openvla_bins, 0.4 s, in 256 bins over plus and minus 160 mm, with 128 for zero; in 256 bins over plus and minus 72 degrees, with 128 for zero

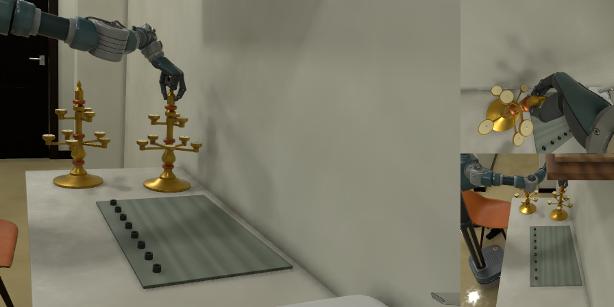R -204 -197 1713, -8 97 22, 98 12 -18, 21, tips 14 27 125, 24 63 126, 6 65 125, -10 42 56, -22 42 51. Base. Camera 495, 7 -98 -20

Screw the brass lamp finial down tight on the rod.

128 129 128 124 182 139 17 128 128 128 128 128 128 128 128 128 127 129 127 128 128 128 128 128 128
